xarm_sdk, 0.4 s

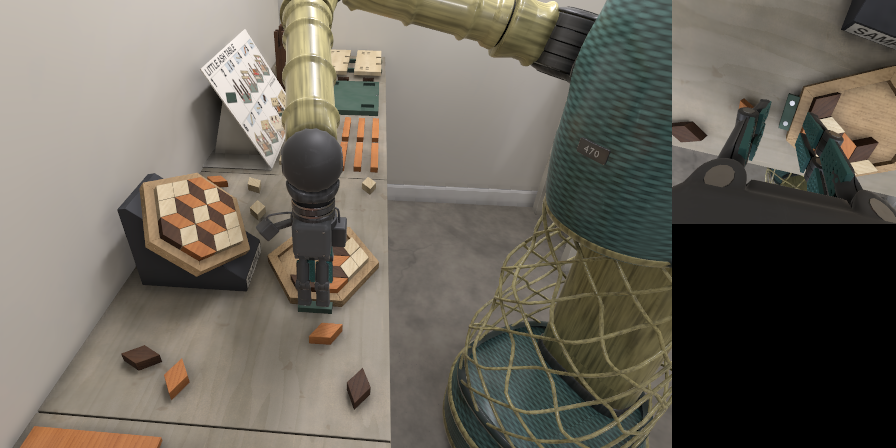R 709 -44 67, 0 0 -100, -48 -88 0, 45. Base. Camera 900 472 584, -33 -74 -58, -92 40 0
arm.set_servo_cartesian([709.3, -43.7, 66.9, -179.9, 0.0, -28.7])
arm.set_gripper_position(341)
base.move(0.0, 0.0, 0.0)

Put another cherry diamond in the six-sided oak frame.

arm.set_servo_cartesian([715.3, 9.2, 60.4, -179.7, 0.0, -28.7])
base.move(-0.1, 0.0, 0.0)
